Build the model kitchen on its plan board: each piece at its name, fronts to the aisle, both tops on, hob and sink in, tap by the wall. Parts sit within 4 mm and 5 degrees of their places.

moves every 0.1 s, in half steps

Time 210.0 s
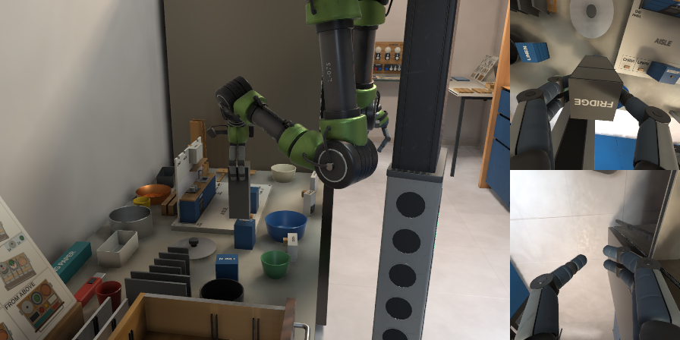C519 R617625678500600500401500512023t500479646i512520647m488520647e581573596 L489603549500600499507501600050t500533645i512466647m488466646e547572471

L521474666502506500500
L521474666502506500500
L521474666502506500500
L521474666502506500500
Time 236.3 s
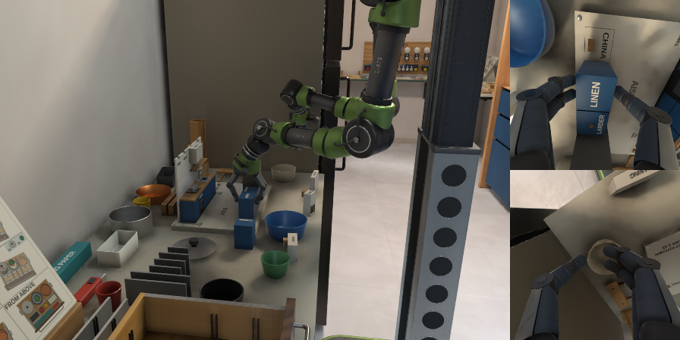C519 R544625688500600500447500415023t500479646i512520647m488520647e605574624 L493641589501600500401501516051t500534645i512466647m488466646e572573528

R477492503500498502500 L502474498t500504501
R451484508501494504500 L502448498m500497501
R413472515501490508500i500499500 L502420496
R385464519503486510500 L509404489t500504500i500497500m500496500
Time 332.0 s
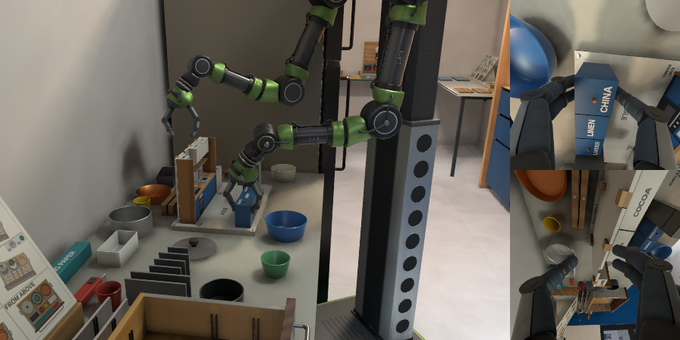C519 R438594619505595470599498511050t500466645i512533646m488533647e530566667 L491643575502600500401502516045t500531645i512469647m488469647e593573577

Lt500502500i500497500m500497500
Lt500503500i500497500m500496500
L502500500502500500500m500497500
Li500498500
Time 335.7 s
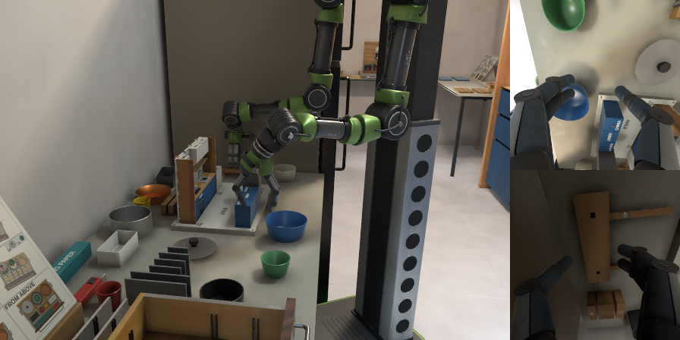C519 R478648709500600498484498401065t500458645i512541646m488541647e560574682 L501625539500600500401500516058t500538645i512463647m488463647e596574574

R504542497
R504552497
R502548496
R502532498
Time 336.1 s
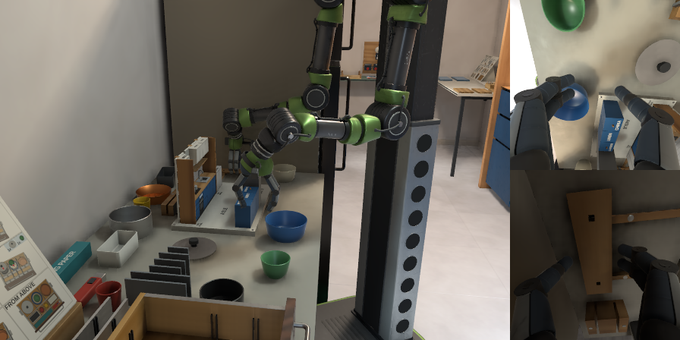C519 R479656708500600498484498401065t500458645i512541646m488541647e558574682 L501625539500600500401500516058t500538645i512463647m488463647e596574574

hold
hold
Rt500504500i500496500m500496500
Rt500505500i500495500m500495500
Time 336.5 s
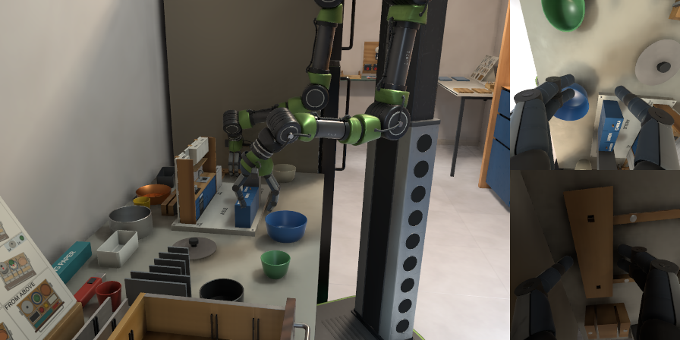C519 R479657708500600498484498401062t500460645i512539646m488539647e558574682 L501625539500600500401500516058t500538645i512463647m488463647e596574574

Rt500505500i500495500m500495500
Rt500505500i500495500m500495500
Rt500505500i500495500m500495500
Rt500505500i500495500m500495500
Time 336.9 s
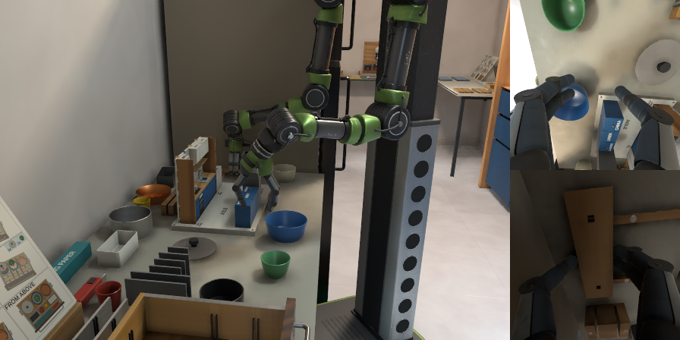C519 R479657708500600498484498401050t500466645i512533647m488533647e558574682 L501625539500600500401500516058t500538645i512463647m488463647e596574574

Rt500505500i500495500m500495500
Rt500505500i500495500m500495500
Rt500502500i500499500m500498500
Rt500505499i500496499m500496499
Rt500509498i500493499m500493499
Rt500510497i500493498m500493498
R502498500t500511497i500492498m500492498
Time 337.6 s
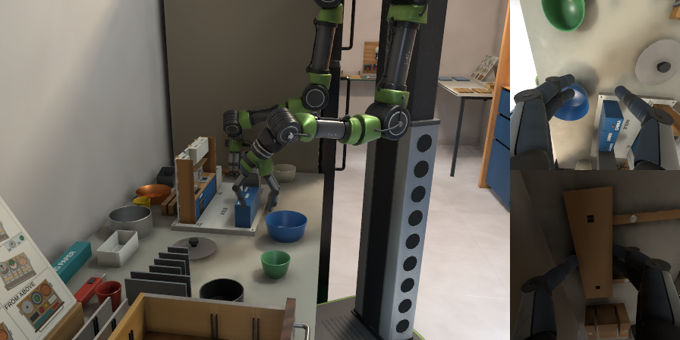C519 R479657708500600498484498401046t500469645i512531647m488531647e558574682 L501625539500600500401500516058t500538645i512463647m488463647e596574574

R502490500t500510498m500491498
R502480500
R502470500
R502468500
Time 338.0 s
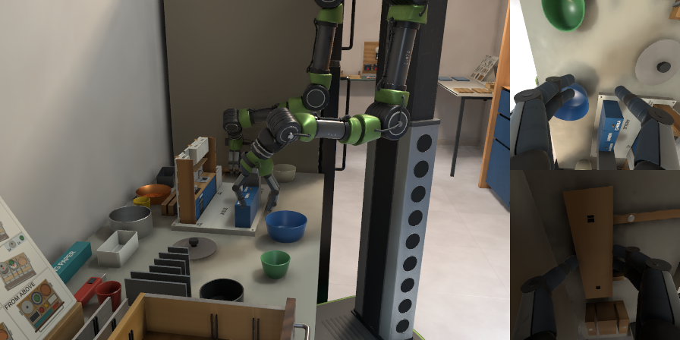C519 R479655708500600498484498401045t500469645i512531646m488531647e558574682 L501625539500600500401500516058t500538645i512463647m488463647e596574574

R502474500
hold
R502492500
hold
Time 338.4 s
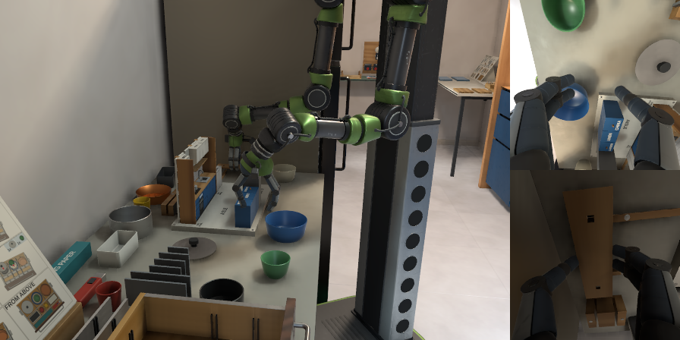C519 R479652708500600498484498401045t500469645i512531646m488531647e559574682 L501625539500600500401500516058t500538645i512463647m488463647e596574574

hold
hold
R502472500
R502442498
R503402494500498500500
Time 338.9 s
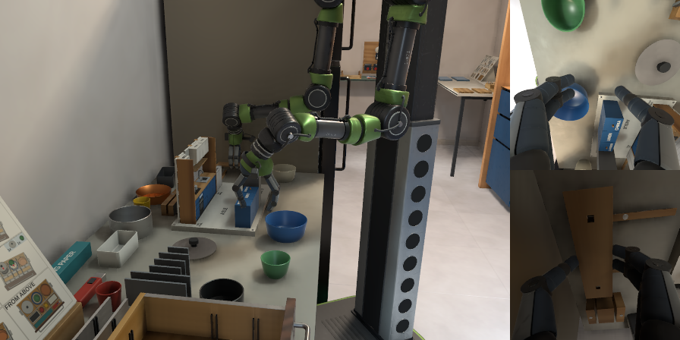C519 R479649708499600498484498401045t500469645i512531646m488531647e560574682 L501625539500600500401500516058t500538645i512463647m488463647e596574574

R504374486500494500500
R506358467500488500500
R509356443500480500500
R513370413500468498500
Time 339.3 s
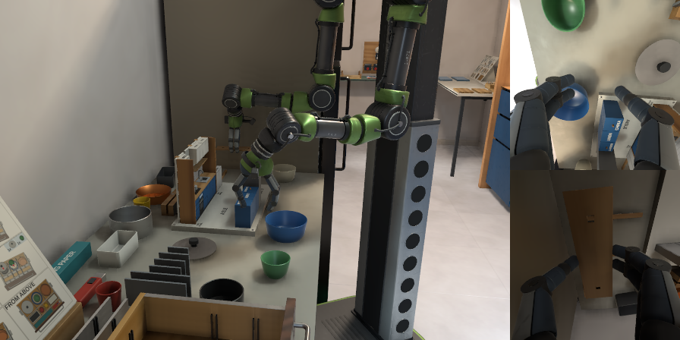C519 R479628704499600499489499401045t500469645i512531646m488531647e564574681 L501625539500600500401500516058t500538645i512463647m488463647e596574574

R514386389500458498500
R517404371500452498500
R520418359500448500500
R521428353500444500500
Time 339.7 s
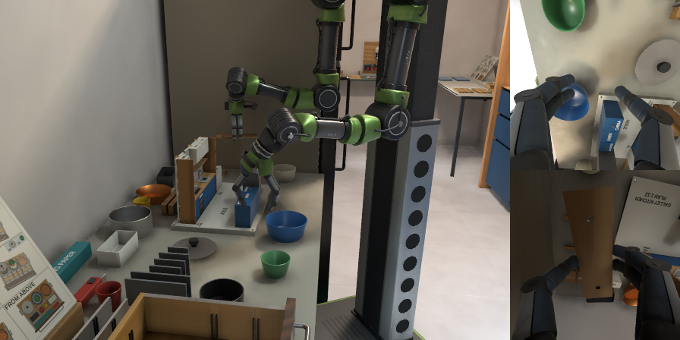C519 R481612685500600499513499401045t500469645i512531646m488531647e567574681 L501625539500600500401500516058t500538645i512463647m488463647e596574574

R520432349498444500500
R520432349498442500500
R520432349498444502500
R520432349497442506500
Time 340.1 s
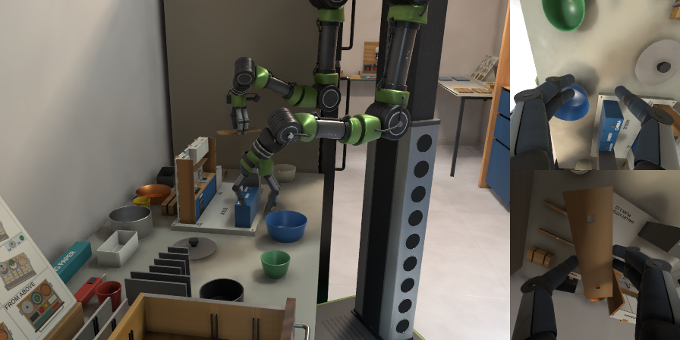C519 R484601662500600500542500409045t500469645i512531646m488531647e565574681 L501625539500600500401500516058t500538645i512463647m488463647e596574574

R522434350495442509500
R522434350495442509500
R522434350495444507500
R522432350495444505500
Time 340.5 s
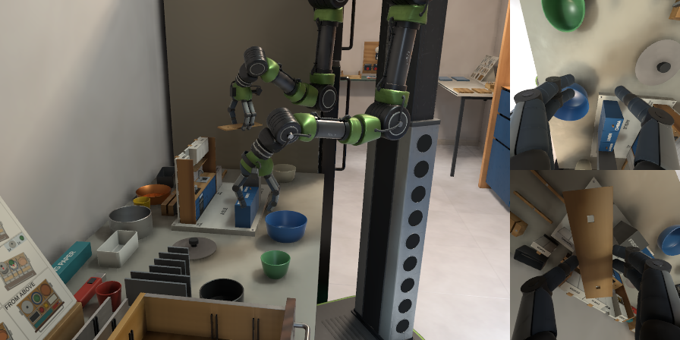C519 R487591639496600498568501427045t500469645i512531646m488531647e561574677 L501625539500600500401500516058t500538645i512463647m488463647e596574574

R520434347496442501500
R520442345498442498500
R520452343502440496500
R521476341505440493500
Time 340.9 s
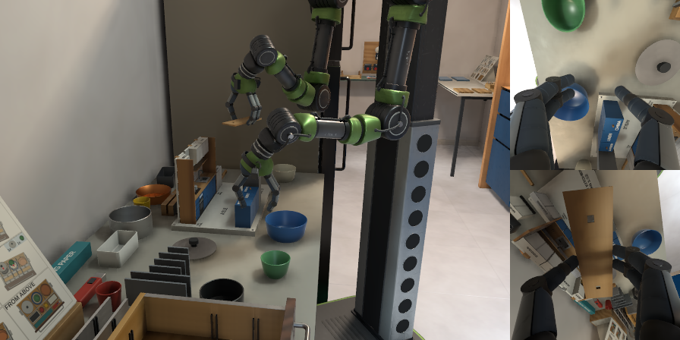C519 R490581614497600496587501451045t500469645i512531646m488531647e553572665 L501625539500600500401500516058t500538645i512463647m488463647e596574574

R520504345507442491500
R517550367507450491500
R513592397503460494500
R510628437500474498500
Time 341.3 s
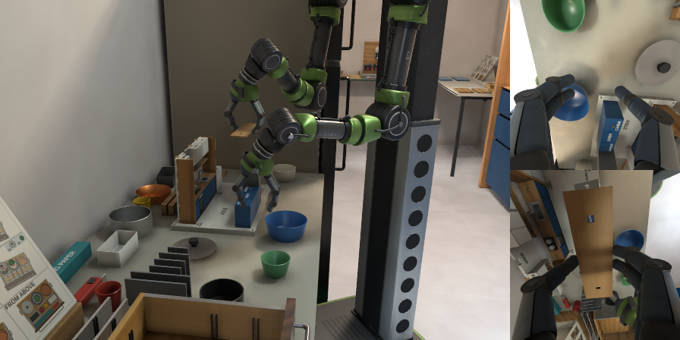C519 R492586592502600501598498478045t500469645i512531646m488531647e549568654 L501625538500600500401500516058t500538645i512463647m488463647e597574574

R508650469 L502498502
R505662491
R502664500
R501660504
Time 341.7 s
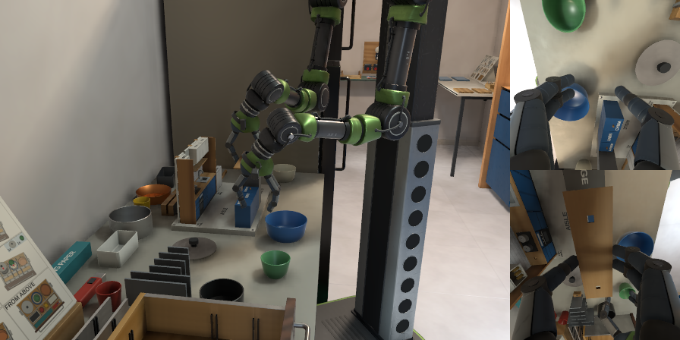C519 R493610587502600501599498484045t500469645i512531646m488531647e552570657 L501625539500600500401500516058t500538645i512463647m488463647e597574574

R503648506
R503620510
R504586513
R503552510
